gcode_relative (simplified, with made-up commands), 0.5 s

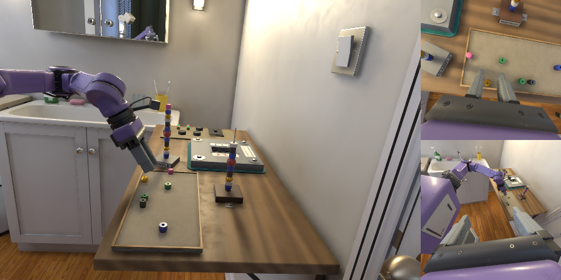R 365 -84 1278, -6 86 -50, 95 21 25, 94. L 479 421 924, 47 18 -86, 36 -93 0, 31. Camera 820 -150 1216, -29 91 -31, 94 33 9

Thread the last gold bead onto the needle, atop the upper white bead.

T2 G91 G1 X-1.2 Y-0.6 Z-6.9
